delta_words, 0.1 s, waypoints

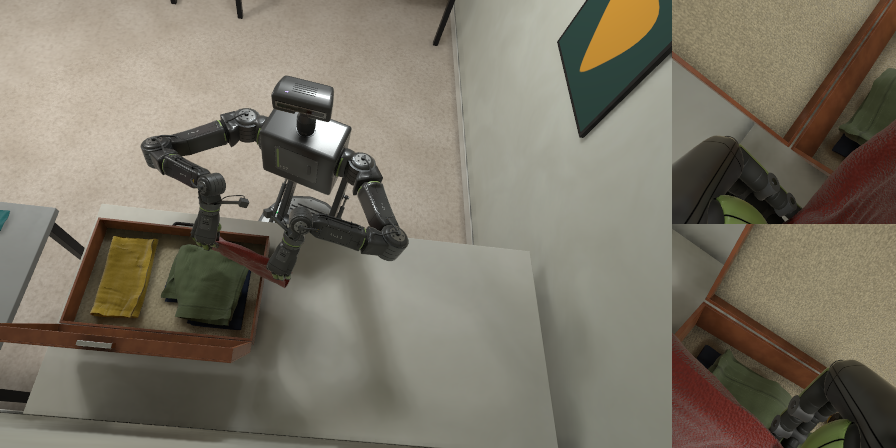R -268 1263 526, -1 100 1, -21 0 -98, 3, tips 15 32 124, 22 51 126, 5 49 127, -13 47 122, -28 49 109. L -60 1261 444, 0 100 1, 50 -1 87, 3, tips 16 -31 124, 21 -50 126, 2 -49 126, -13 -47 122, -28 -49 109. Base. Camera 1516, 9 90 44, 99 -10 0

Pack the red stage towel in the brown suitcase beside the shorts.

R left 1 tipaway 0 close 3t504535484i496478489m500488493r500501500l500500500 L right 1 tipaway 0 close 3t503463484i497522490m504512493r500499500l500499500 B538430437
